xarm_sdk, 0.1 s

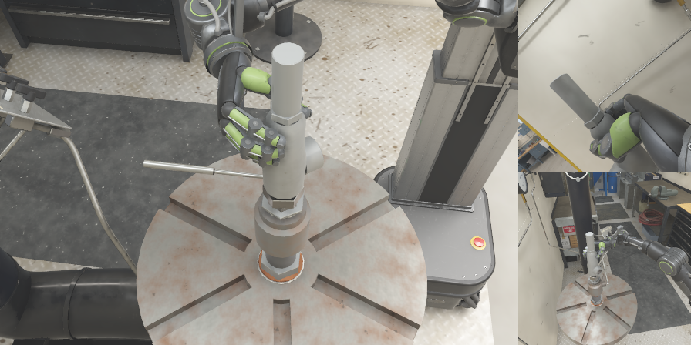R 517 -449 385, 41 91 -10, 91 -41 -1, 43, tips 16 20 113, 25 79 114, 6 80 114, -11 81 112, -28 81 98. Camera 911 -417 868, -56 -9 -83, -14 99 -2
arm.set_servo_cartesian([516.6, -448.7, 385.3, -176.7, -84.2, 62.6])
arm.set_gripper_position(434)
arm.move_thumb(16.0, 20.3, 113.1)
arm.move_index(25.1, 78.5, 113.7)
arm.move_middle(6.2, 79.7, 114.2)
arm.move_ring(-11.3, 81.5, 111.5)
arm.move_little(-27.7, 81.4, 97.6)

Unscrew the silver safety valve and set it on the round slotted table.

arm.set_servo_cartesian([517.1, -449.2, 385.5, -181.0, -84.1, 72.9])
arm.set_gripper_position(281)
arm.move_thumb(19.0, 37.3, 109.0)
arm.move_index(24.8, 72.9, 113.6)
arm.move_middle(6.2, 73.9, 113.3)
arm.move_ring(-11.3, 80.0, 111.5)
arm.move_little(-27.7, 81.4, 98.0)
